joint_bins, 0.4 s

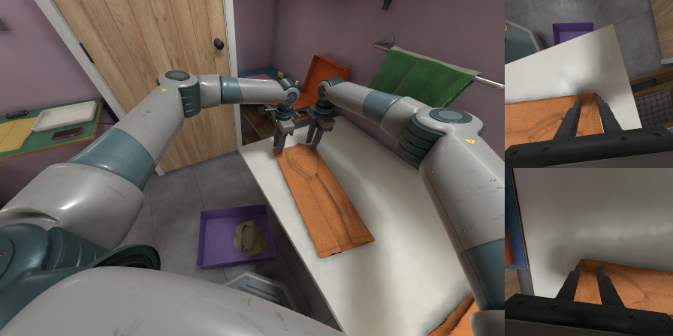R joints 88 6 -100 47 -85 81 100, 777 -55 32, 0 0 -100, -85 -52 0, 39. L joints 89 18 -99 75 91 -81 -2, 703 87 34, 0 0 -100, 85 52 0, 39. Torso joints 629. Base. Head 18 50. Camera 131 24 570, 61 20 -77, 31 -95 0

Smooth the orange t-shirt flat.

127 127 128 126 128 127 127 77 127 128 128 128 127 128 128 77 128 128 128 128 128 128
